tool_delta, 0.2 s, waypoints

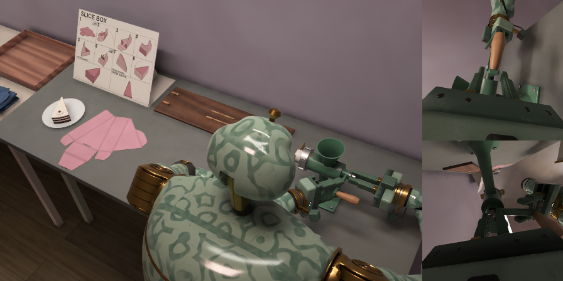R 316 1108 869, -85 0 53, -53 5 -85, 15. L 257 1094 825, 90 16 40, -11 98 -16, 36. Base. Camera 2119, -7 72 69, 100 9 0

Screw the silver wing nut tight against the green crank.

R500500501500500500485 L500500495500500500500 B500500500
